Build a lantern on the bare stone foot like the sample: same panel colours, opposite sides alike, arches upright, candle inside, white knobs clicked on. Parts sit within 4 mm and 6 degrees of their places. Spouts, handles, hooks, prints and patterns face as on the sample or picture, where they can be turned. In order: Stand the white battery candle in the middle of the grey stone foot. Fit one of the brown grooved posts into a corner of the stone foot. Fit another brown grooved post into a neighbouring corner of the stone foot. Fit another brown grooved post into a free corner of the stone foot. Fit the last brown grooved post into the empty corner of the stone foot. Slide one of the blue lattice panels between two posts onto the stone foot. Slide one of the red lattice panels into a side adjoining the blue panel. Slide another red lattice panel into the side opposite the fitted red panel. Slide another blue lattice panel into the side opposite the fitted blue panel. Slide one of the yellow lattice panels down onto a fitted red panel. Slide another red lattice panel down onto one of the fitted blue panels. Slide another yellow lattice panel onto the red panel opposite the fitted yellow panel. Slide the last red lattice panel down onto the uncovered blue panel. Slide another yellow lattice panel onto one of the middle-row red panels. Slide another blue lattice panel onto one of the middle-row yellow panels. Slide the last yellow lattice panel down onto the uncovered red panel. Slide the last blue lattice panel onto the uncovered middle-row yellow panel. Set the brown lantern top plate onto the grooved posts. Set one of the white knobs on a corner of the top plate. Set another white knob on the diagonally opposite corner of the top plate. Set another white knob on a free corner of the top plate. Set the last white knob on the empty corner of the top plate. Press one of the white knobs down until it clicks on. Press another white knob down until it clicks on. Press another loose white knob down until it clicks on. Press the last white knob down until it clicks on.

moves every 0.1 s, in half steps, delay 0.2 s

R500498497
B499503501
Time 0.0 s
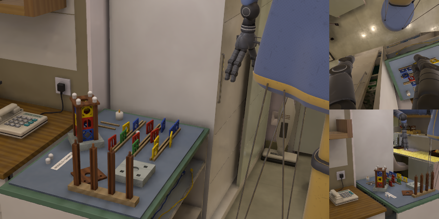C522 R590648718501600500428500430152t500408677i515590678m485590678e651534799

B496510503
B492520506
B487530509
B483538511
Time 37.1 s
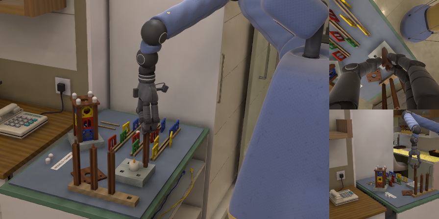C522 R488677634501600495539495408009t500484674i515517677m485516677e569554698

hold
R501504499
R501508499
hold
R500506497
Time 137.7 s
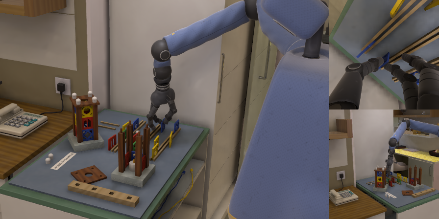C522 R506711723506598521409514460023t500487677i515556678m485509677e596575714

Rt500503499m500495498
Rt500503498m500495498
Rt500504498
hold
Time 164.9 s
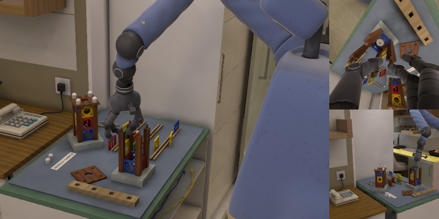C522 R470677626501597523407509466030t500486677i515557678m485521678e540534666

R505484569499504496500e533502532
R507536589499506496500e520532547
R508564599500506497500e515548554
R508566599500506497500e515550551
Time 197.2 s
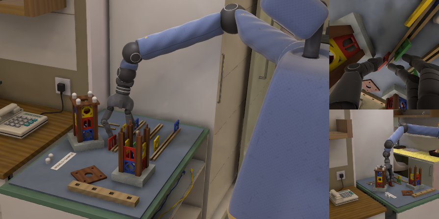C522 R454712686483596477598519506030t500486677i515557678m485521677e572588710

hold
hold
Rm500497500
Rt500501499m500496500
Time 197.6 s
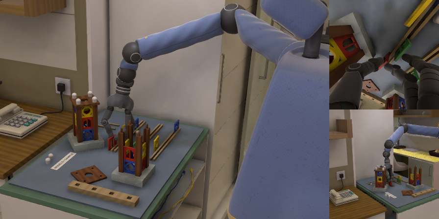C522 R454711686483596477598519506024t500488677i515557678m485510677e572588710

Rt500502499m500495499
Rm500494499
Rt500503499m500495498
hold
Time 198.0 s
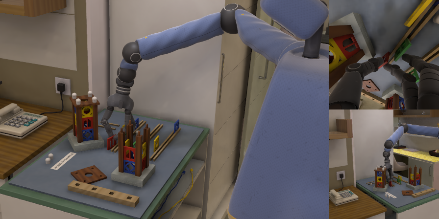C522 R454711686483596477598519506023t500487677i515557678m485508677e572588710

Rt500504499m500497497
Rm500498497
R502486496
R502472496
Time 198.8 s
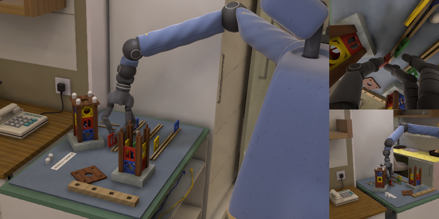C522 R454706686483596477598519506021t500489676i515557678m485509676e573586710

R509398483504486499500
R512398478504476499500
R514400468507466499500
R521404458510456499500
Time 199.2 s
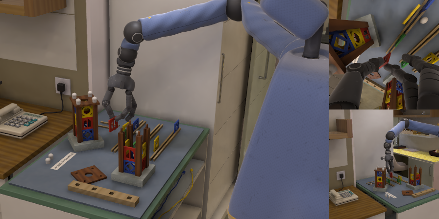C522 R455689685483596478597520511021t500489676i515557678m485509676e576573708

R530410444511438498500e484416463
R538422432513422496500
R539442422511414495500
R542462419510408493500
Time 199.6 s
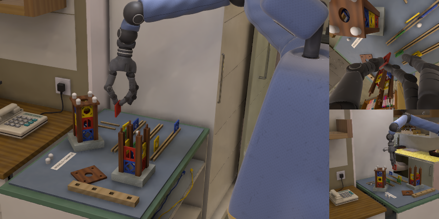C522 R460667677490598481587518545021t500489676i515557678m485509676e576557702

R544480421507406493500
R544490421503406492500e462444448
R541494423499412490500e461450446
R538494429496420490500e462458451
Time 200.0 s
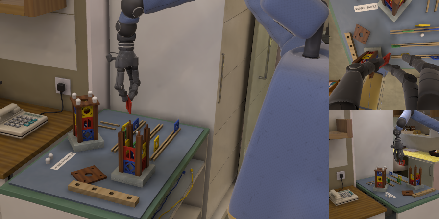C522 R470658661504599486541511590021t500489676i515557678m485509676e571541692

R532494440495434491500e467470459
R524496455496450493500e476478468
R517498468496466496500e479488478
R509498480497480497500
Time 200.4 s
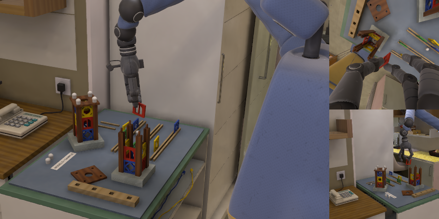C522 R478657647517598491485512598021t500489676i515557678m485509676e564531682

R506496489499490499500
hold
R502496496499500499500
hold
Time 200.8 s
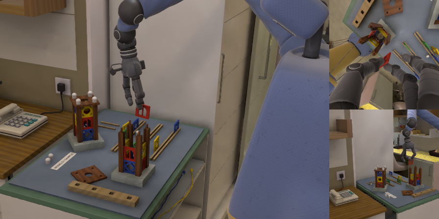C522 R480657643520598492468514594021t500489676i515557678m485509676e562529679

hold
R499496490500502503500
R496494481500502506500
R494492470497504508500
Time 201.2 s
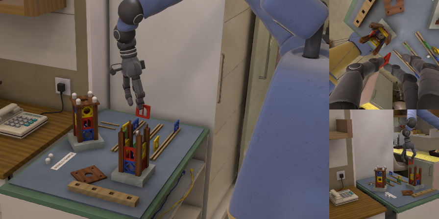C522 R480657642521597492467515593021t500489676i515557678m485509676e562529678

R491494464495504510500
R492508471497504506500
R495522480
R496526490
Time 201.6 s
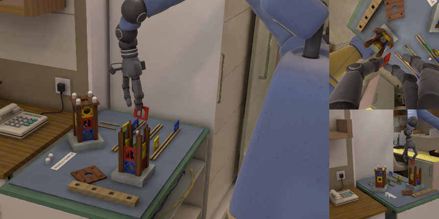C522 R479656638516598490469515594021t500489676i515557678m485509676e564530681

R499520496
R501512499
R503510497
R500506497
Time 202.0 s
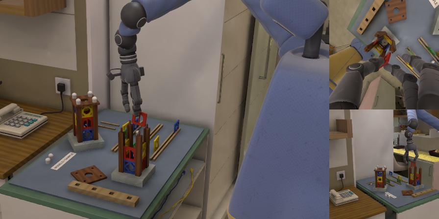C522 R478661635515598489470515594021t500489676i515557678m485509676e562533682

R499504499497500497500
R494506500495500489500
R490510501494500481500
R490506498495500486500
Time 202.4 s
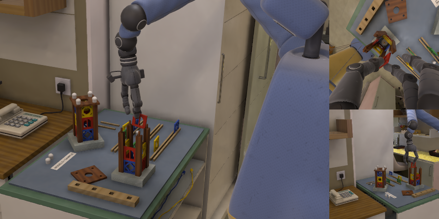C522 R478663635515598488470516594021t500489676i515557678m485509676e561535683

hold
hold
hold
hold
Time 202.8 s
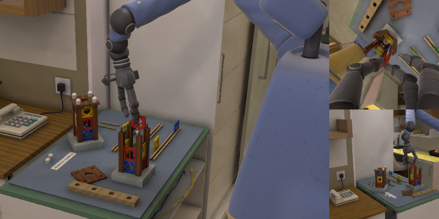C522 R476664635524596484472523593021t500489676i515557678m485509676e555536680

hold
hold
R500500497
hold
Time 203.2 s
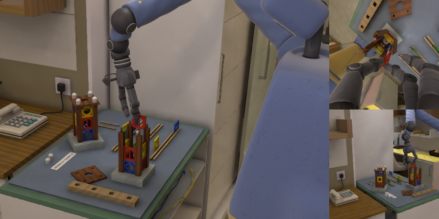C522 R477664635524596484472522593021t500489676i515557678m485509676e555536680

hold
hold
R500502497496502496500
R499508499490504493500
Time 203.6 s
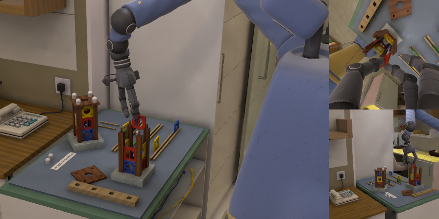C522 R477665636524596484472522593021t500489676i515557678m485509676e555537680

R499516499
R500522497
R502534496503498503500
R500546494506496503500
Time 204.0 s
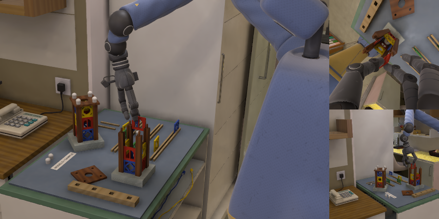C522 R477666636527594480474527593021t500489676i515557678m485509676e553539681

R500556494508496503500
R500562494507496504500e475528499
R502560496
R500554497
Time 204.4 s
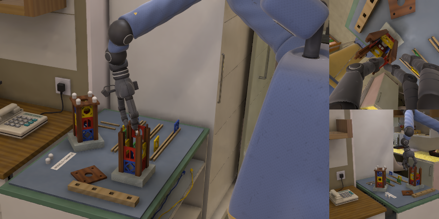C522 R477677635526595484472524593021t500489676i515557678m485509676e550544681

R500540497
R500524497
R500508497
hold
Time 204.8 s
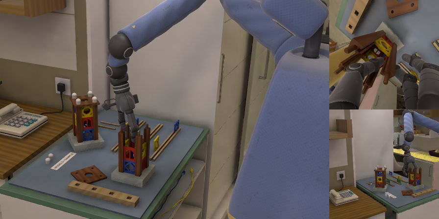C522 R477688635525596485470522593021t500489676i515557678m485509676e546550682

R502498496
hold
hold
hold
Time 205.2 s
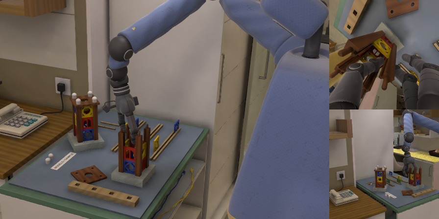C522 R477690635525596485470522593021t500489676i515557678m485509676e546551683

Rt500496500m500509499
Rt500494500
Rt500493500m500509498
Rt500498500m500509501
Rt500501500m500504502
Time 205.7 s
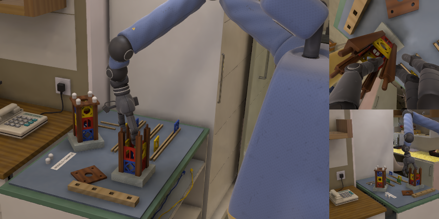C522 R477690635525596485470522593029t500485676i515557678m485516675e546551683

Rt500503500m500502503
hold
hold
Rm500499501
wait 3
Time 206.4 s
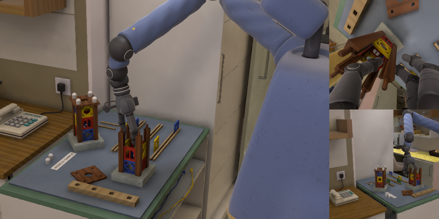C522 R477690635525596485470522593030t500486676i515557678m485521678e546551683

hold
R501496499
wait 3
R500494497
R500488494
R500480494
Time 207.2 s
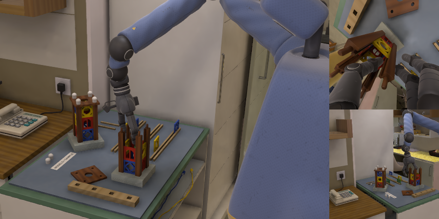C522 R477690635525596485470522593030t500486676i515557678m485521678e546551683

R500470497
R501448499
R501426499501500499500
R502408496
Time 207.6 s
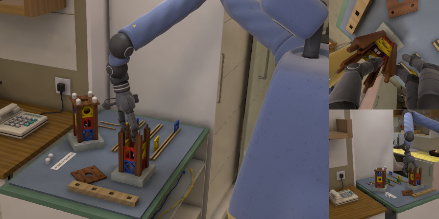C522 R477686635525596485470522593030t500486676i515557678m485521678e547549683

R501406499501502499500
R512434516504518502500
R524474538507538502500e555500536
R538520561508558503500e570532563
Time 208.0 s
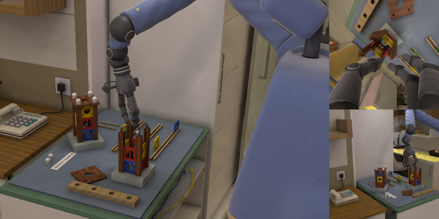C522 R477671635525596485471522593030t500486676i515557678m485521678e553539680

R546552572508572503500
R553568579508580503500
R553572582508582503500
R553572582506584503500e605580574
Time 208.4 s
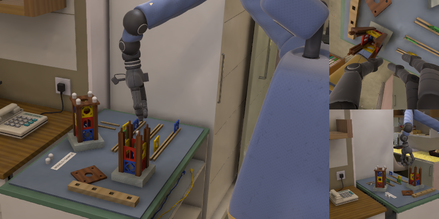C522 R484671647516597483509515598030t500486676i515557678m485521678e568544692

R551570581503584503500e611576566
R550564577500580503500e607576556
R545560568497570503500e596570544
R534558551499552501500
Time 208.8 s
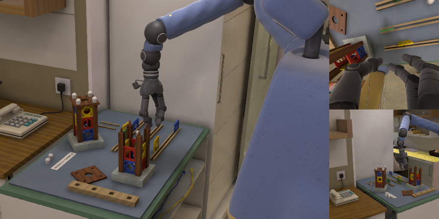C522 R495687665503598481565513575030t500486676i515557678m485521678e590560708

R520552533499536501500
R509540516500520500500
R504526504
R501512499
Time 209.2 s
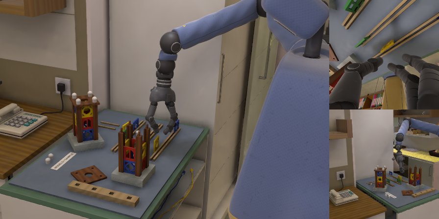C522 R502700677494598479589514542030t500486676i515557678m485521678e605573715

R500502497501500501500
R500498497
hold
hold
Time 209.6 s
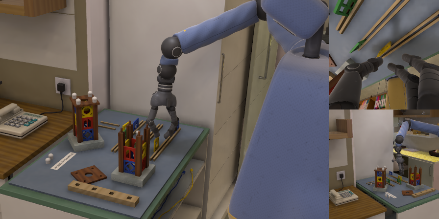C522 R502704678493598480591514539030t500486676i515557678m485521678e606575716

R497498506
R492500515e498522504
R486502526500502500500e498534507
R483508532e494530505
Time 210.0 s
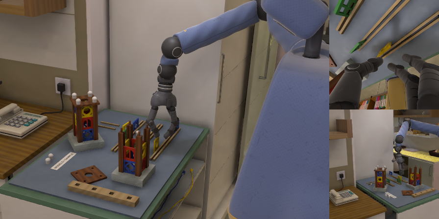C522 R502704679493598480591514539030t500486676i515557678m485521678e606575716

R487516524500502500500
R493526510
R500522500
R506516497
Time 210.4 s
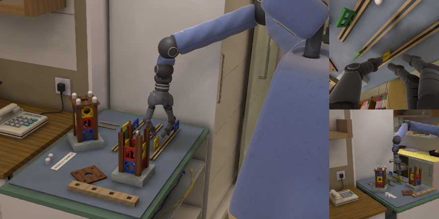C522 R499707685493598479591514538030t500486676i515557678m485521678e605581717

R506508497
R503502497
hold
hold
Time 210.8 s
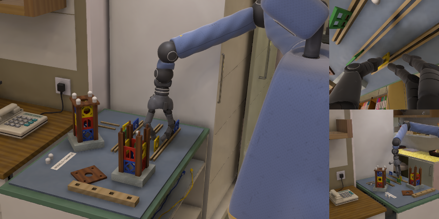C522 R499711686493598480591514538030t500486676i515557678m485521678e605583717

hold
hold
Rt500502500m500492500
Rm500488498
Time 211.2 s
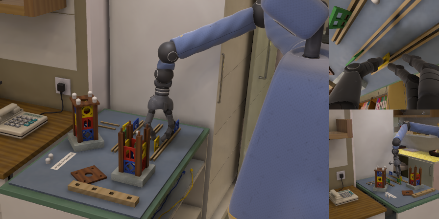C522 R500711685493598480591514538030t500486676i515557678m485521678e605583717

hold
Rm500494499
Rm500497500
Rm500496500
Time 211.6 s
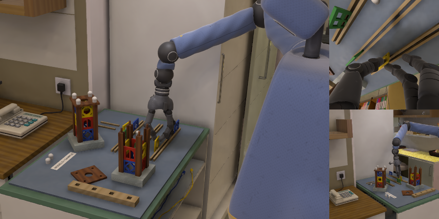C522 R500711685493598480591514538024t500488676i515557678m485511677e605583717

Rm500495499
Rt500501501m500494499
Rt500502501m500495498
Rt500503500
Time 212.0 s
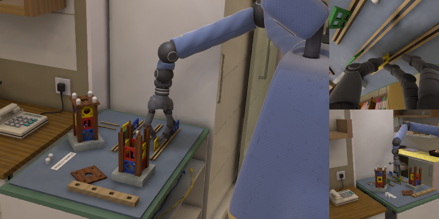C522 R500711685493598480591514538023t500487677i515557678m485508677e605583717

R500498497t500504499m500497497
hold
R500496497
R500486497
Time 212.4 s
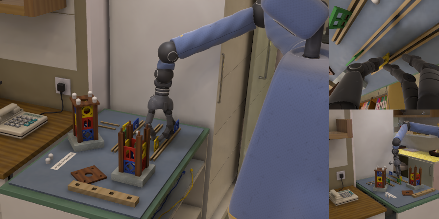C522 R500711685493598480591514538022t500488678i515557678m485507677e605583717

R500474497
R499456493500496500500
R496440484503488500500
R485430467506470500500e474452486
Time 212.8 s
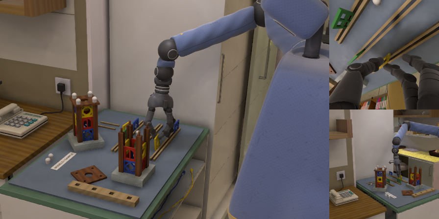C522 R499708685493598480591514538022t500488678i515557678m485508676e605582717

R478428450506452500500e448442477
R470424433507436499500e429432468
R467420424506428497500
R466416420506424497500
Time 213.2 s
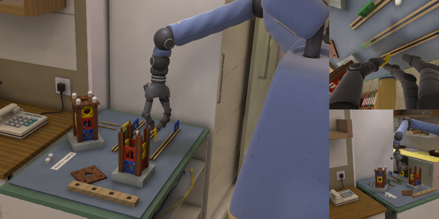C522 R496694678497598482578514561022t500488678i515557678m485508676e600572714

R466418420504422496500
R466418420500422494500e413424439
R466418420497424494500e417424432
R470426427497432494500e427434434
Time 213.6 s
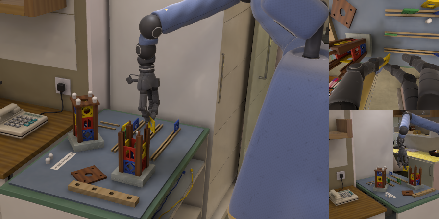C522 R489677662508599487532510594022t500488678i515557678m485508676e583556705

R474436437497440494500e437444439
R479448448496450496500e448456447
R483460458496462496500e460466458
R488472473497474497500
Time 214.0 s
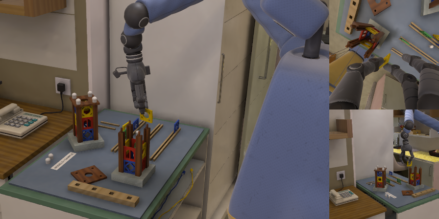C522 R483662647517598491485512598022t500488678i515557678m485508676e568540690

R492482483497484497500
R496490490499492499500
R500494494
hold
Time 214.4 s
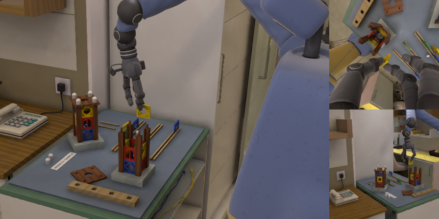C522 R480657643520598492468514594022t500488678i515557678m485508676e562534683

hold
hold
R499496490498500504500
R498494483497502511500
R498490474494502520500
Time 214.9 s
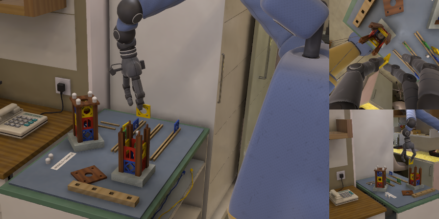C522 R480657642521598492467514593022t500488678i515557678m485508676e561534682

R497490467494502522500
R497502470495502515500
R494518476497502508500
R495526486
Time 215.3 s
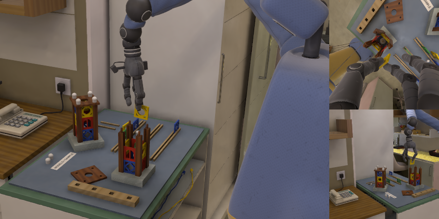C522 R479655638509599489467514593022t500488678i515557678m485508676e569536688

R499524493
R503516497
R503510497
R500506497499500499500
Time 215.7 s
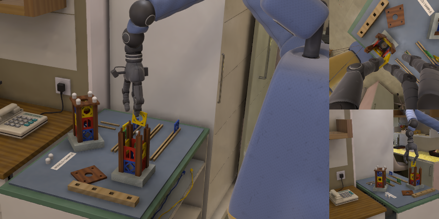C522 R478660635506599488467514593022t500488678i515557678m485508676e568540691

R496504498499500496500
R492506500495500489500
R489508500494500481500
R492506500495500486500
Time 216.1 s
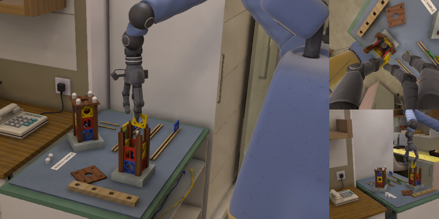C522 R478662635507599487467515593022t500488678i515557678m485508676e567542691

R497500497
hold
hold
R501502499494502503500
